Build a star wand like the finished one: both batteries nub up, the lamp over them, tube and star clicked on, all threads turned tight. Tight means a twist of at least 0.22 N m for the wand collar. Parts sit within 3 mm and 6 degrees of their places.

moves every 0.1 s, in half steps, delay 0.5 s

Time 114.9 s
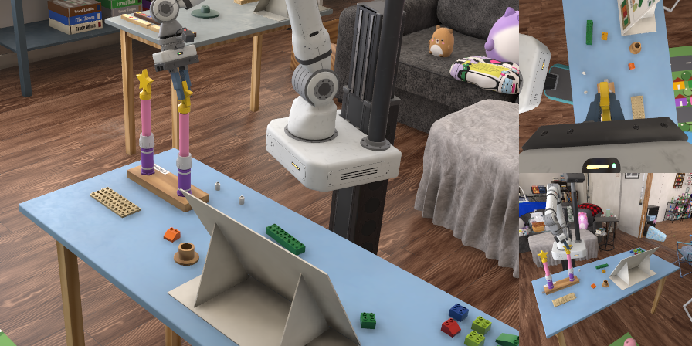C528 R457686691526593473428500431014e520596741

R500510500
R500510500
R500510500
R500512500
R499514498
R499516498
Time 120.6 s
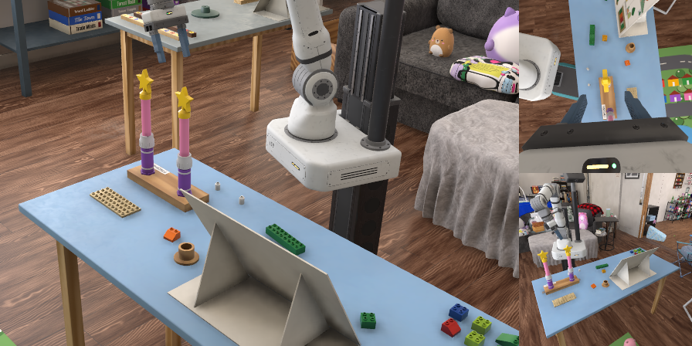C528 R449662700526593473428500431070e521595744

hold
hold
hold
hold
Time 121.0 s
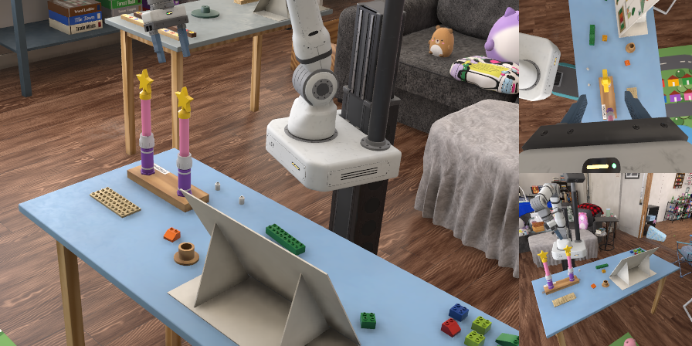C528 R449662700526593473428500431070e521595744

done
